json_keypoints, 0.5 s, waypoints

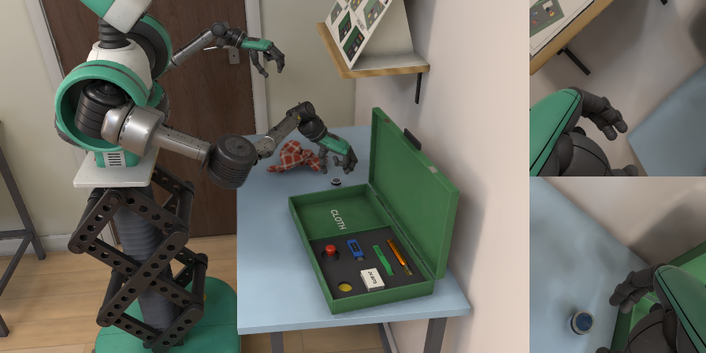R 575 33 81, -2 -1 -100, 100 1 -2, 47, tips 15 16 124, 24 77 125, 6 78 125, -10 40 66, -21 39 60. L 418 390 265, 37 -10 -92, -89 23 -38, 36, tips 15 -22 124, 24 -73 125, 6 -72 125, -10 -40 66, -21 -39 60. Base. Camera 363 -1170 855, 0 84 -54, 100 -4 -7
{"right": {"points": [577.4, 34.4, 200.9, 541.7, 33.0, 81.5, 608.7, 33.9, 80.3], "thumb": [15.0, 15.5, 124.4], "index": [23.7, 77.2, 125.2], "middle": [6.1, 77.8, 125.4], "ring": [-10.1, 40.4, 66.0], "little": [-21.1, 39.0, 59.7]}, "left": {"points": [373.9, 401.6, 375.8, 393.5, 396.2, 254.2, 443.3, 383.2, 275.7], "thumb": [15.2, -21.5, 124.4], "index": [23.7, -72.6, 125.5], "middle": [6.5, -72.0, 125.3], "ring": [-9.9, -40.5, 66.3], "little": [-20.9, -39.1, 59.9]}, "base": [0.0, 0.0, 0.000]}

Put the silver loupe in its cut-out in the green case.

{"right": {"points": [581.7, 49.9, 169.1, 546.1, 48.8, 49.7, 612.9, 49.2, 48.5], "thumb": [15.4, 15.6, 123.9], "index": [23.6, 77.1, 125.0], "middle": [6.1, 78.0, 124.8], "ring": [-10.1, 40.4, 65.9], "little": [-20.7, 39.1, 59.9]}, "left": {"points": [373.7, 401.2, 375.8, 393.3, 395.8, 254.3, 443.2, 382.7, 275.8], "thumb": [15.3, -21.4, 124.4], "index": [23.7, -72.1, 125.6], "middle": [6.5, -72.2, 125.3], "ring": [-10.0, -40.9, 65.5], "little": [-20.6, -39.1, 60.0]}, "base": [-0.1, -0.2, 0.000]}
